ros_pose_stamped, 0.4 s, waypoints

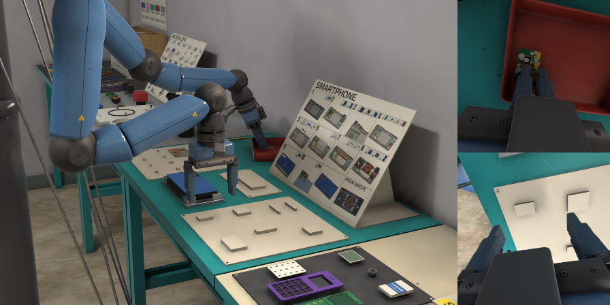R 329 -196 68, 0 0 -100, 100 0 0, 94. L 697 254 18, 36 -15 -92, -39 -92 0, 11. Base. Camera -170 -1396 585, 39 87 -31, 91 -41 0
right_pose: {position: {x: 0.3287, y: -0.1959, z: 0.0679}, orientation: {x: 0.707, y: 0.707, z: 0.000, w: 0.002}}
right_gripper: {position: 0.0940}
left_pose: {position: {x: 0.6969, y: 0.2537, z: 0.0178}, orientation: {x: 0.961, y: -0.194, z: 0.195, w: 0.039}}
left_gripper: {position: 0.0112}
base: {forward: 0.0000, left: 0.0000, turn_left: 0.000}

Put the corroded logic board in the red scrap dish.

right_pose: {position: {x: 0.3286, y: -0.1960, z: 0.0679}, orientation: {x: 0.707, y: 0.707, z: 0.000, w: 0.002}}
left_pose: {position: {x: 0.6970, y: 0.2537, z: 0.0174}, orientation: {x: 0.961, y: -0.194, z: 0.195, w: 0.039}}
left_gripper: {position: 0.0181}
base: {forward: 0.0002, left: 0.0000, turn_left: 0.000}
